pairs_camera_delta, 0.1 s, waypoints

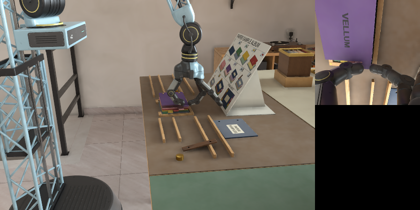R 116 -3 1207, -2 93 35, 100 -1 8, 11, tips 0 -20 159, 30 126 156, 0 14 161, -30 126 155. Camera 448, -3 -94 -34

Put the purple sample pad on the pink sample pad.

position x=+0 y=+8 z=+3 grip=-11 thumb thumb_x=+0 thumb_y=+19 thumb_z=-14 index index_x=+0 index_y=+1 index_z=-1 middle middle_x=+0 middle_y=-27 middle_z=-17 ring ring_x=+0 ring_y=+0 ring_z=+0
